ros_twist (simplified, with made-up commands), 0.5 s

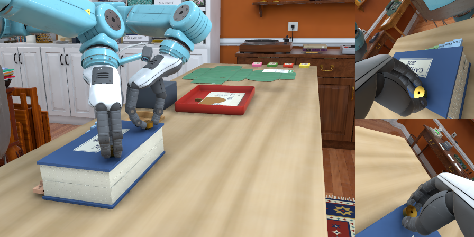R 554 -88 89, 0 0 -100, 38 -92 0, 19, tips 15 29 124, 24 63 125, 6 63 125. L 558 72 91, 0 -1 -100, 61 79 -1, 19, tips 15 -30 124, 24 -66 125, 6 -63 125. Base. Camera 835 -640 309, -27 92 -27, 96 28 -2

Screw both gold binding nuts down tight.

right_twist: {linear: {x: 0.001, y: 0.000, z: 0.000}, angular: {x: 0.00, y: 0.00, z: 0.00}}
right_gripper: {position: 0.032}
right_thumb: {thumb_x: 0.001, thumb_y: -0.013, thumb_z: 0.000}
right_index: {index_x: 0.000, index_y: 0.014, index_z: 0.001}
right_middle: {middle_x: 0.000, middle_y: 0.015, middle_z: 0.000}
left_twist: {linear: {x: 0.000, y: 0.000, z: 0.000}, angular: {x: 0.00, y: 0.00, z: 0.00}}
left_gripper: {position: 0.029}
left_thumb: {thumb_x: 0.001, thumb_y: 0.013, thumb_z: 0.001}
left_index: {index_x: 0.000, index_y: -0.006, index_z: 0.000}
left_middle: {middle_x: 0.000, middle_y: -0.011, middle_z: 0.000}
cmd_vel: {linear: {x: 0.000, y: 0.000}, angular: {z: 0.000}}
